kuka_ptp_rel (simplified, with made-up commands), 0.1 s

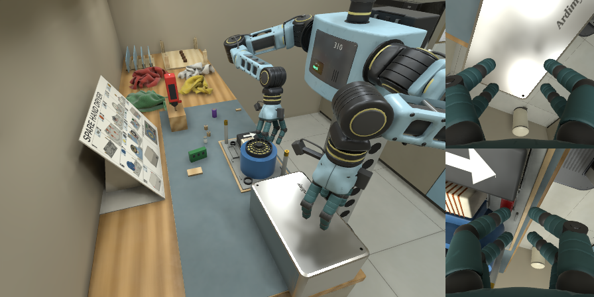R joints 75 29 -94 128 -116 72 85, 308 30 921, 8 31 -95, -96 -24 -16, 21, tips 18 -18 131, 19 18 131, -19 18 131, -19 -18 131. L joints 125 90 -116 114 -86 99 -127, 383 417 1042, 0 0 -100, -87 -49 0, 58, tips 18 37 131, 19 -37 131, -19 -37 131, -19 37 131. Torso joints 723. Base. Camera 655 659 1440, -20 -76 -62, -96 28 -3

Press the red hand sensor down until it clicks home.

R: PTP_REL {A1 0.03, A2 -0.85, A3 -0.61, A4 1.93, A5 -4.25, A6 2.02, A7 4.98}
L: PTP_REL {A1 0.03, A2 0.16, A3 0.03, A4 0.15, A5 -0.05, A6 0.05, A7 0.01}
L: GRIP(58.3)
